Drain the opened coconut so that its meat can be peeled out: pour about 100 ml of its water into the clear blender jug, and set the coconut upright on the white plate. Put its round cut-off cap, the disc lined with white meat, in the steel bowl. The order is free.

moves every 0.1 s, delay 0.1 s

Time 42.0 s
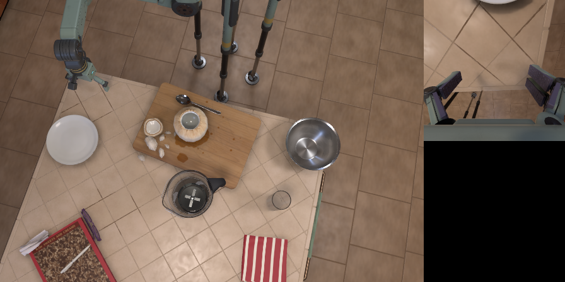C577 R387823381498600492405501530120e393787473

hold
R500497500
R500490500e500491500
R500482500e500482500
R500477500e500477500
R500475500e501476500
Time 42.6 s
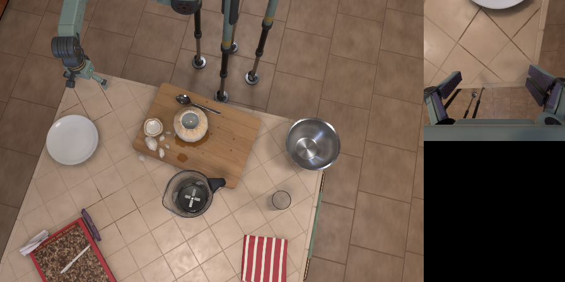C577 R387815381498600492405501530120e393780473

R500477500e501478500
R500482500e500482500
R500491500e498488501
hold
hold
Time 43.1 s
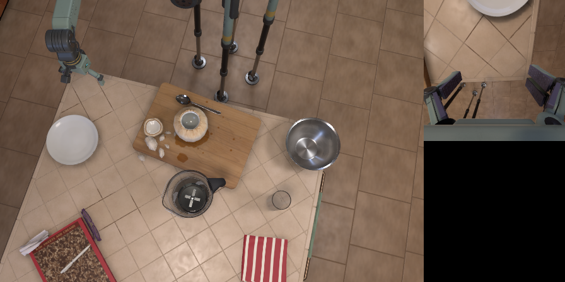C577 R387808381498600492405501530120e393772473

hold
hold
R504498498499499500500
R510498496498498500497
R518497492496496500500
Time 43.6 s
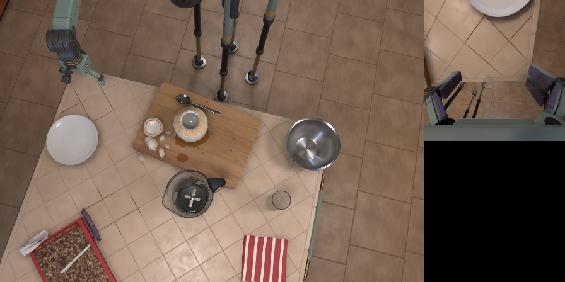C577 R388808381498600491404501529120e393772473

R526495488493495501494
R535493484491493501500
R541493482490491501495
R545493480489490501500
R547494479488490501494
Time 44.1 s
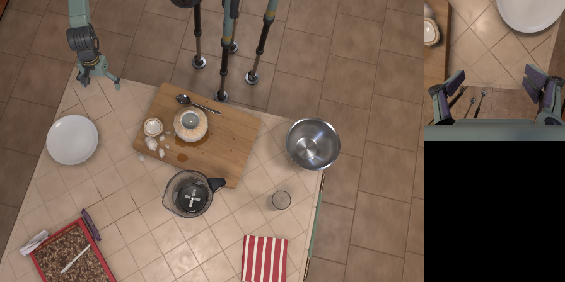C577 R408804372498597475401502515109e392772472

R548496478488490500500
R547497479488490500495
R546498479489491501500
R544499480489491501497
R537500483490492500500
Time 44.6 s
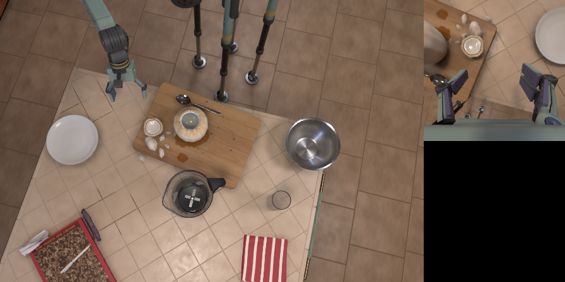C577 R433803360502589455400501497099e392774465

R531500486492493500500
R520499491495496500500
R513500495497497500500
hold
R501500499
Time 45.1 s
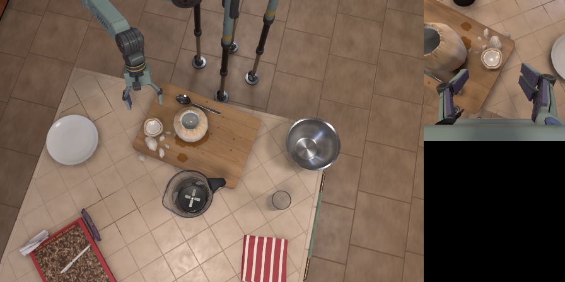C577 R444803356506585448401500489099e393774461

hold
hold
R501504497e498506498
R502510493500500500497
R503519487
R504525483499500500496
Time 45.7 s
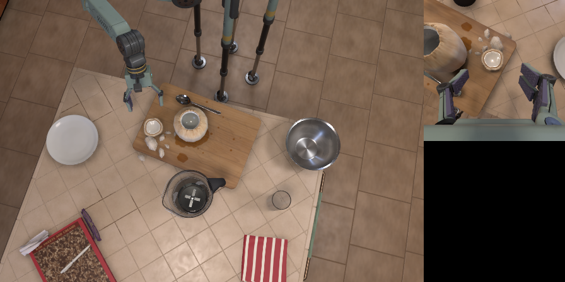C577 R444805354506585448401500488099e393776459

R505528480
R505529480500500500500
R504527482
R503522486
R502517488
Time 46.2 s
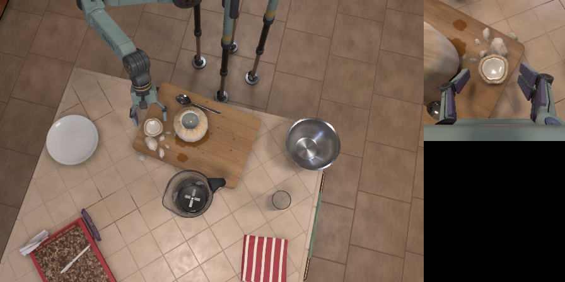C577 R447820343506585448401500488095e393782449

R501514491
R501510494
R501506497
hold
R500501500
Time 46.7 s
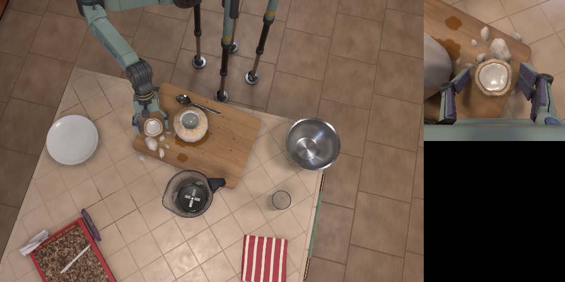C577 R447826340506585447401500488095e394784447

R500500500500500500470
hold
hold
hold
hold
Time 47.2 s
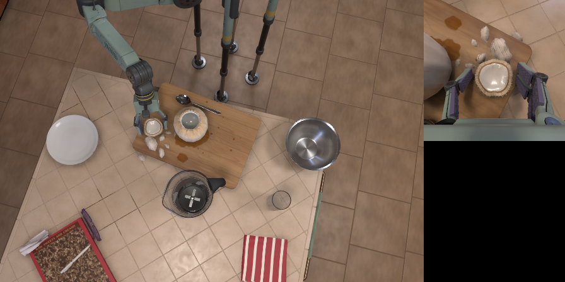C577 R447826340506585447401500488082e394784447

hold
hold
hold
R500500500
R500497500500500500490
R500491499
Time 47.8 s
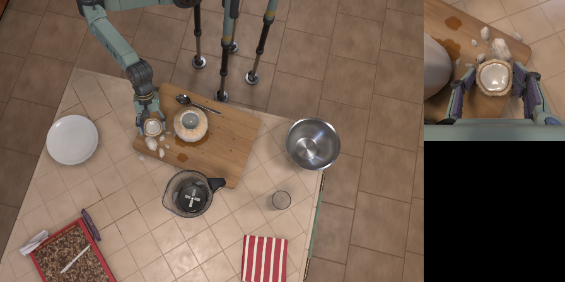C577 R447826340506585447401500488072e394784447

R500481499
R500473500
R500464500
R500458500
R500456500
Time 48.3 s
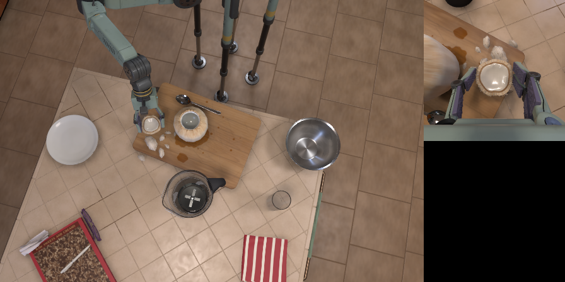C577 R447815340506585447401500488072e395779447

R500458500
R500468500
R500480500
R499491499
hold
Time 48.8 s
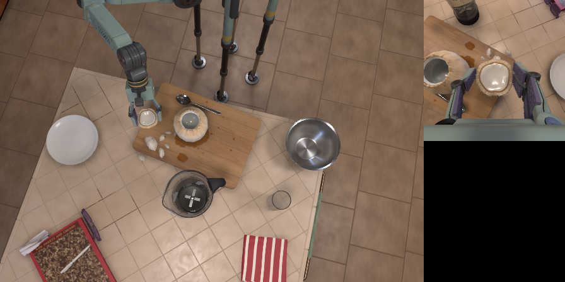C577 R447795340506585447401500488072e398770446

R500500500
hold
R501500500
R506499499
R513499498501499500500
R525498497501497500500
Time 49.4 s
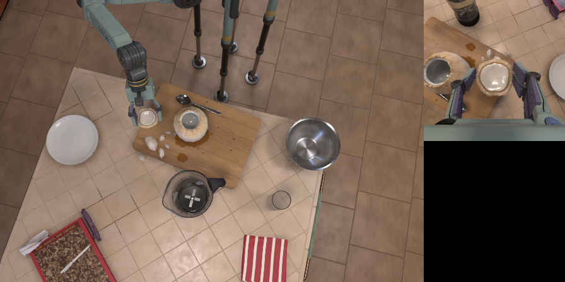C577 R449795339506585447401500488072e399769444

R535498495501496500500e511497478
R544497494501496501500e513506466
R550497493501495501500e518503463
R552498493502495501500e522496466
R553498493502494500500e525499464
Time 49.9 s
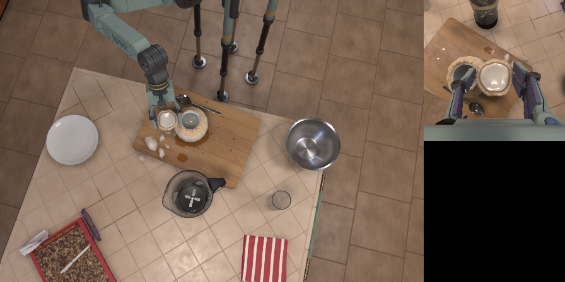C577 R471794336509586450402499480072e408768428

R552499493501494500500e525506463
R552501493501495500500e528503466
R552502493501495501500
R553503494501494501500
R552504493501494500500e534504470
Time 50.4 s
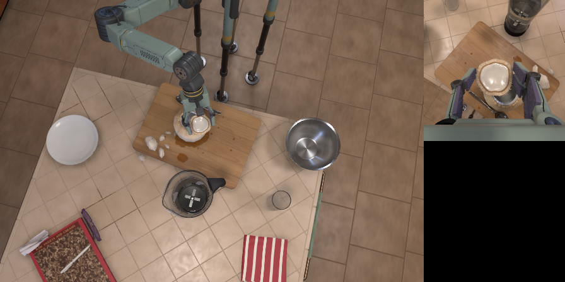C577 R497794332513588454404499471072e421768412

R554504493501494500500e538512467
R553504493501495500500e540508471
R552504493501495500500
R552503493501495500500
R553504493501494501500
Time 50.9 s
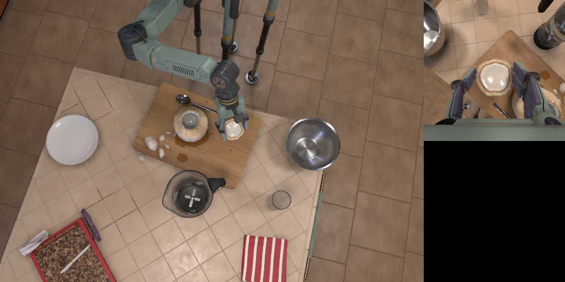C577 R528796328517589459408499461072e446770395

R554504493501494501500
R554504493501495500500
R553503493501495500500
R552504493501494500500
R552505492501494500500
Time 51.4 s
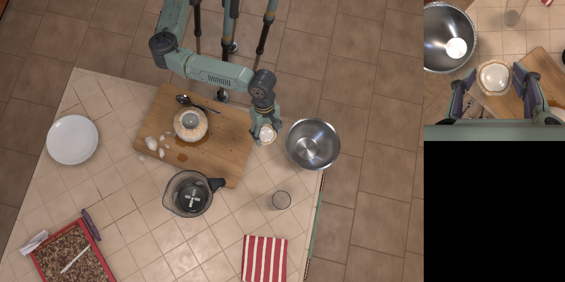C577 R557798324519591464413499451072e474770389

R552507492501495500500
R552510492501495500500
R550513493500495500500
R545517493500495500500
R538522494500496500500
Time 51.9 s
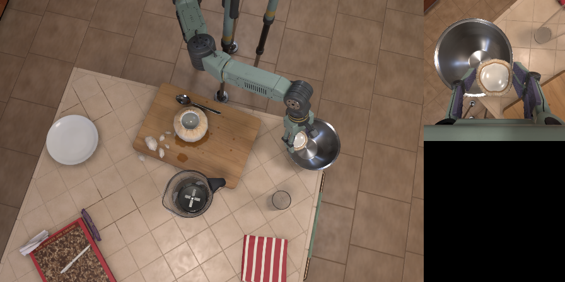C577 R585804320522592469418500443072e505775392

R528528495500497500500
R518533496500498500500
R508534497
R502533499
R499526499
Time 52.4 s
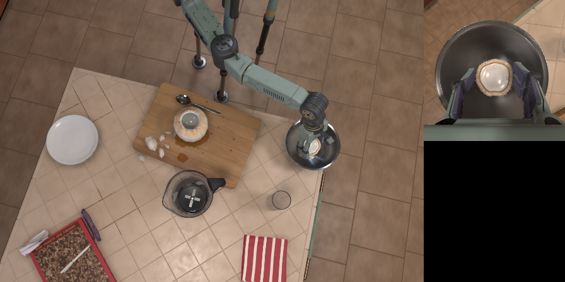C577 R596820319523593470420500439072e513783393

R499519499
R500511500
R500506500500500500512
R499502500
hold
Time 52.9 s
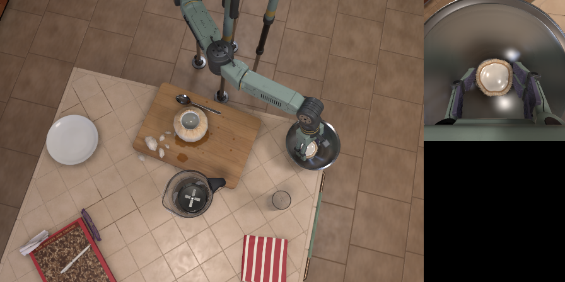C577 R596828318523593470420500439077e511786391

R500500500
hold
hold
R499495501
R499487502
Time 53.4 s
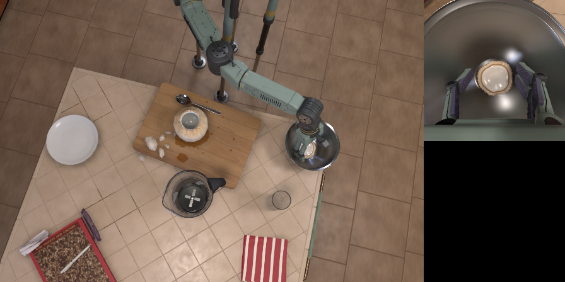C577 R596828319523593470420500439084e511786391

R498476503
R496468505
R491461506
R485459506500500501500
R476462507499500502500
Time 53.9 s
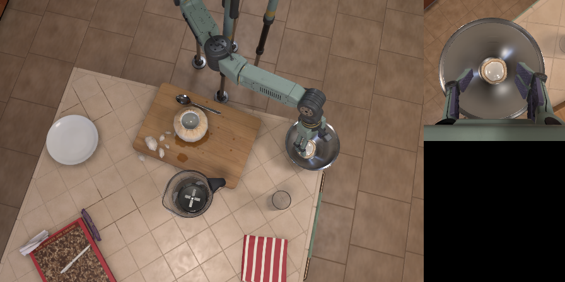C577 R592809321523593470420500439084e509777392

R467468507498500502500
R459475507498500502500
R455481508498500502497e451490493
R453486508498500502500
R451491508498500502494
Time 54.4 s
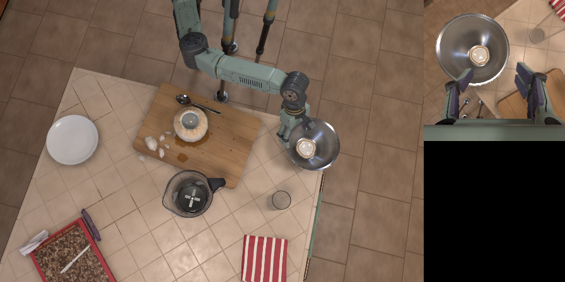C577 R573797325520592466420494440083e490770390

R450495508498500503500
R448498508498500503495
R448499508498500503500
R449500508498500502495
R449500508498500502500
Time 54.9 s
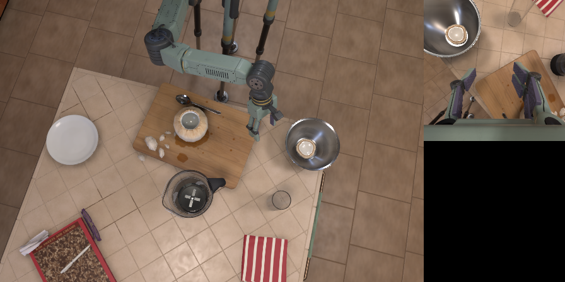C577 R546794330515591461421487440073e462767392

R447501508498500503495
R447501509498500503500e456504517
R448500509498500503495e458506518
R447500508498500503500
R448500508498500503495
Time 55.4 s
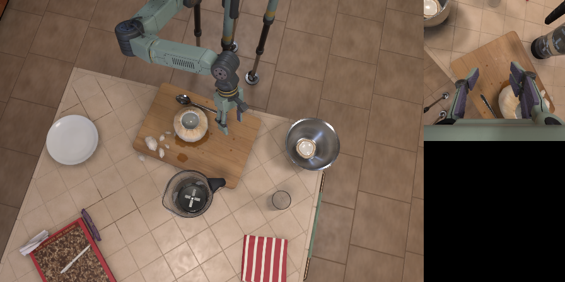C577 R515794335511589455422480441062e433768403

R448500508498500502500
R448499508498500502495
R448499508498500503500
R451499509498500503496
R454500508498501502500
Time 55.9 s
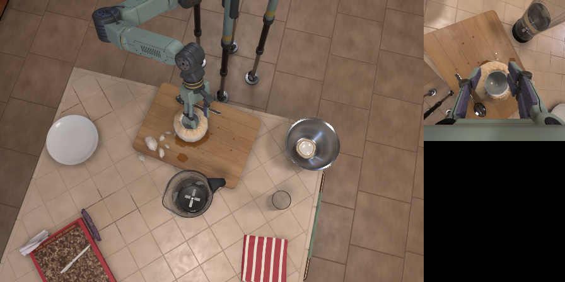C577 R490794340508587452423474442053e416771415

R461500506498501502500e478511522
R473500504499500502500
R484500502
R492500502500500501500
hold
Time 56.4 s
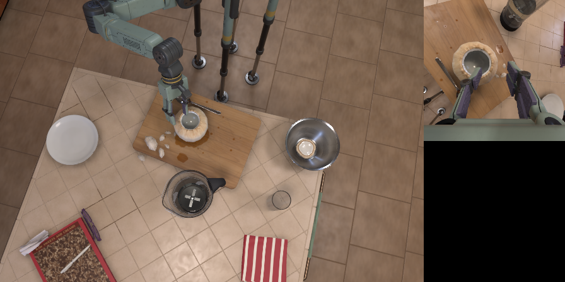C577 R474794343505586449423471443051e406776426

hold
hold
R501505497
R501511494
R501518489
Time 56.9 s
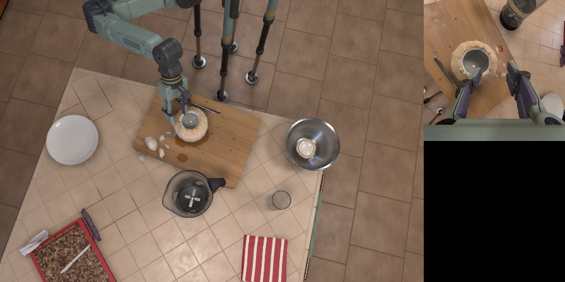C577 R474796341505586449423471443051e406776426

R502523486
R502526485
R501524486
R501520488
R501516491
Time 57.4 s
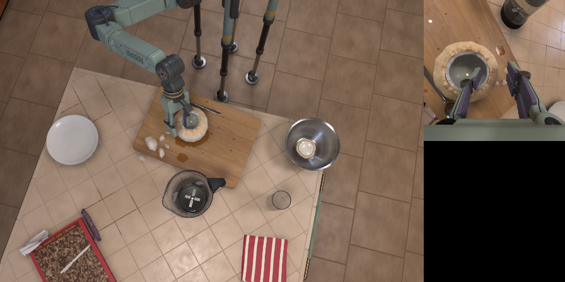C577 R474807335505586449423471443051e406781423

R501511494
R500507496
R500503498
hold
R500499500500500500460
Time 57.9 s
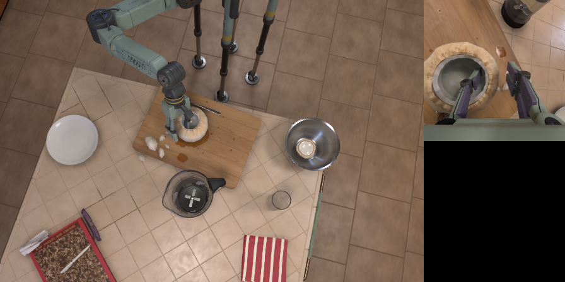C577 R475812332505586449423471443051e407784421

hold
R500500500
hold
hold
hold
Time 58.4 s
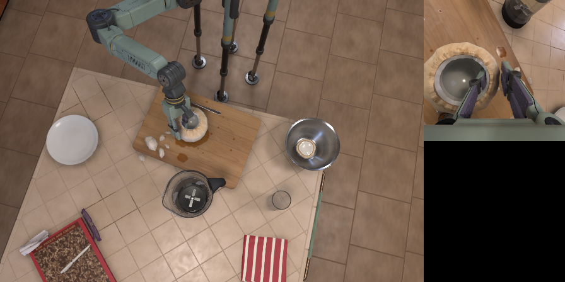C577 R475812332505586449423471443023e407784421

hold
hold
hold
hold
hold
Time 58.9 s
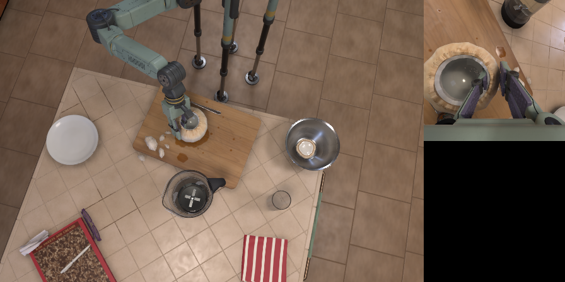C577 R475812332504586449424470443021e407783421

hold
hold
hold
hold
hold
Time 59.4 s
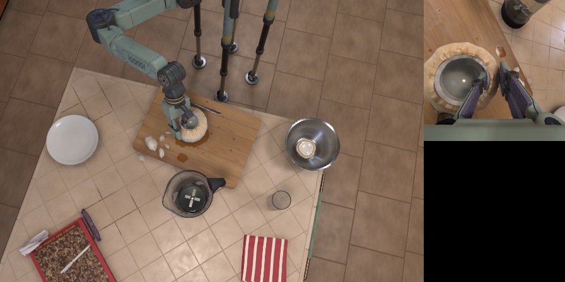C577 R475812332504586449424470443021e407783421

hold
hold
hold
hold
hold
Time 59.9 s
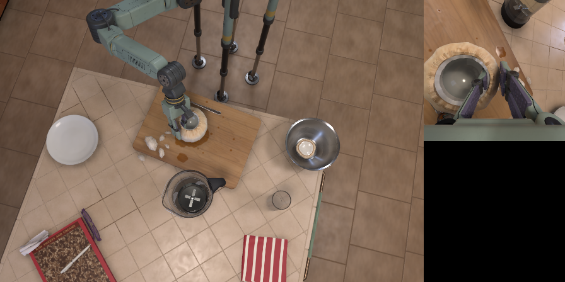C577 R475812332504586449424470443021e407783421

hold
hold
hold
hold
hold
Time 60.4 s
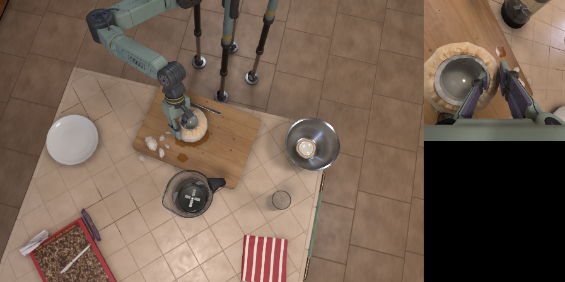C577 R475812332504586449424470443021e407783421

hold
hold
hold
hold
hold
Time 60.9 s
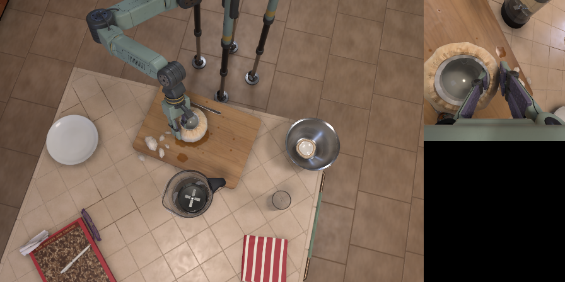C577 R475812332504586449424470443021e407783421

hold
hold
hold
hold
hold
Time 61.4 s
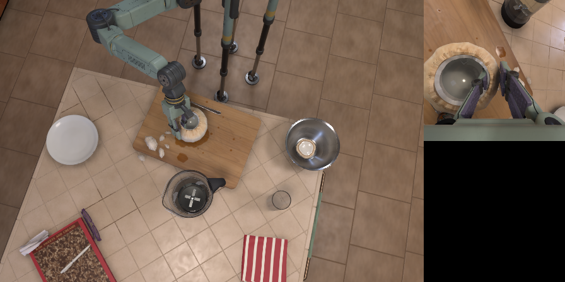C577 R475812332504586449424470443021e407783421

hold
hold
hold
hold
hold
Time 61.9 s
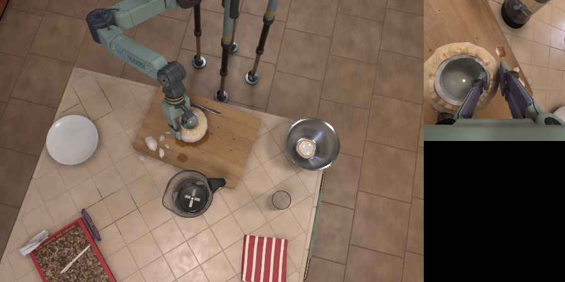C577 R475812332504586449424470443021e407783421

hold
hold
hold
hold
hold
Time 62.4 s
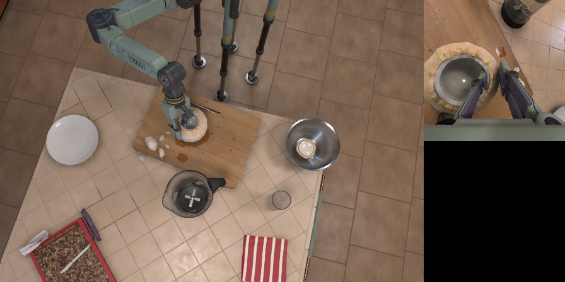C577 R475812332504586449424470443021e407783421

hold
hold
hold
hold
hold
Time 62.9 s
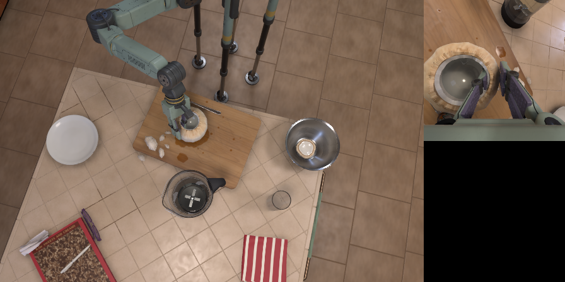C577 R475812332504586449424470443021e407783421

R500499500
R500497500
R500492500
R500486500
R500479501
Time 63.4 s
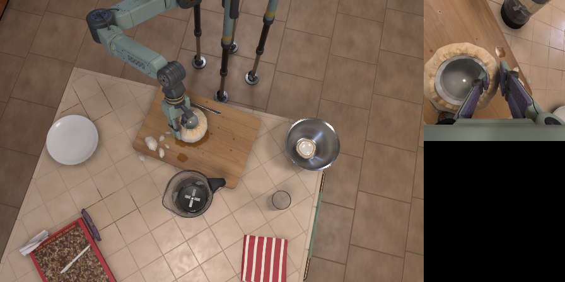C577 R475810332504586449424470443021e407783421

R501475501500500499500
R501474501
R500477501e504493498
R500483501
R500489500
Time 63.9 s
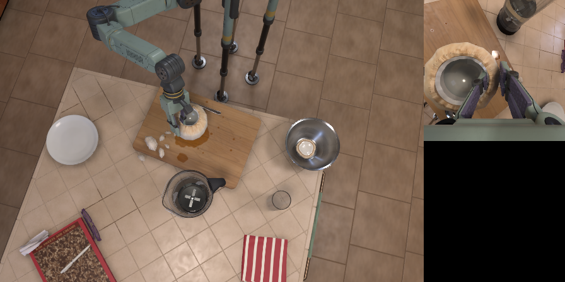C577 R475799332504586449423470443021e409778421

R500493500
hold
R500498501
hold
hold
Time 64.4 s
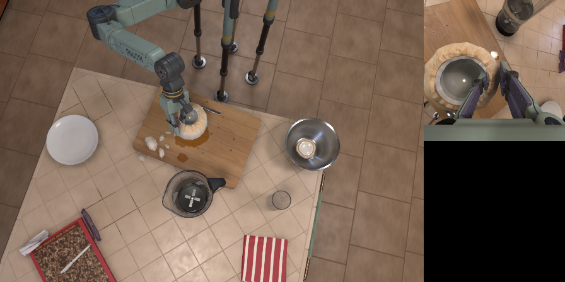C577 R475797332504586449423470443021e409777420

hold
hold
hold
hold
hold
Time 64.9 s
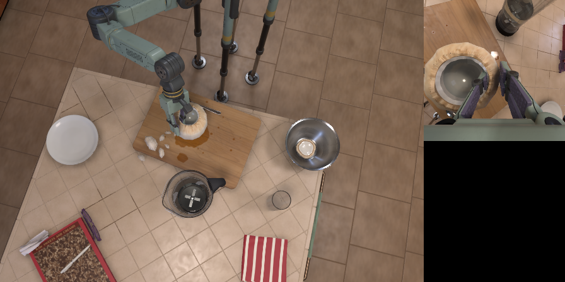C577 R475797332504586449423470443021e409777420

hold
hold
hold
hold
hold
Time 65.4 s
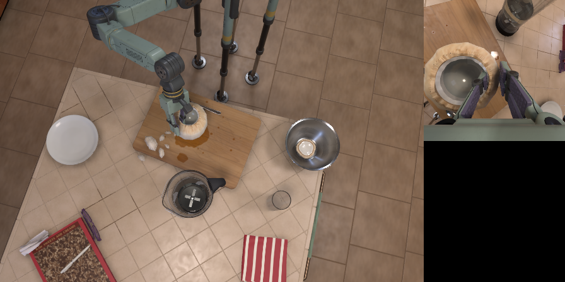C577 R475797332504586449423470443021e409777420

hold
hold
hold
hold
hold
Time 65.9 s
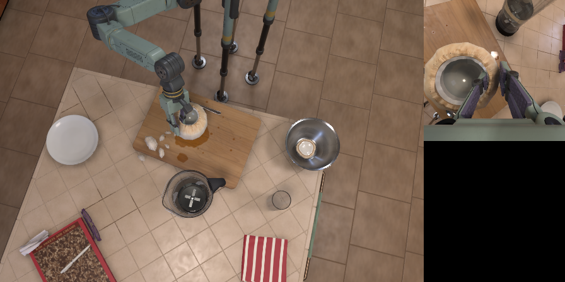C577 R475797332504586449423470443021e409777420

hold
hold
hold
hold
R500494499500500499500
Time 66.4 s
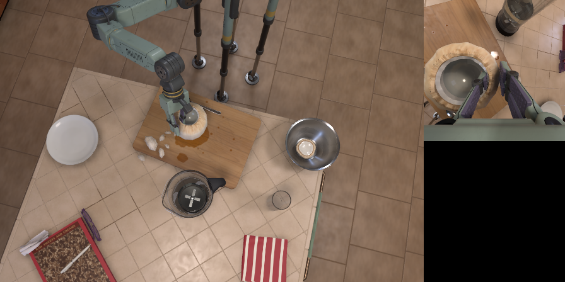C577 R475797332504586449423470443021e409777420

R501489497499500499500
R501481493497500500500
R501475489495499500500
R501466485494499501500
R501460483493499501500
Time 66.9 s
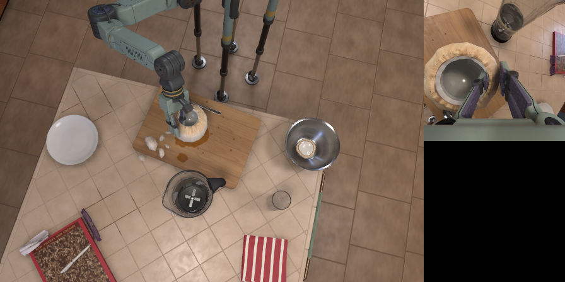C577 R475787327504582443425465445021e412772419

R502458482492499501500
R502457482491499501500
R502456481491498501500e513489492
R502456481491498501500e514499486
R502458481491499501500e515498487
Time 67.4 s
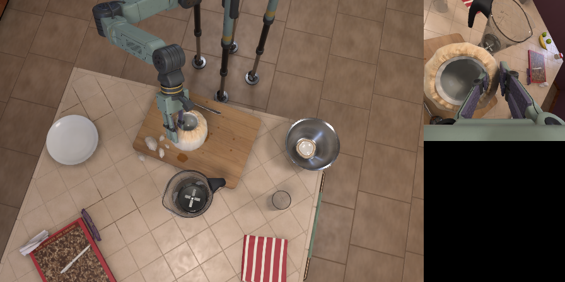C577 R476764316503572431428453449021e420766415

R501458481491499501500e516492490
R502457481491499501500e518496487
R502459480491499500500e518497487
R502466476491498500500
R502473473491497501500
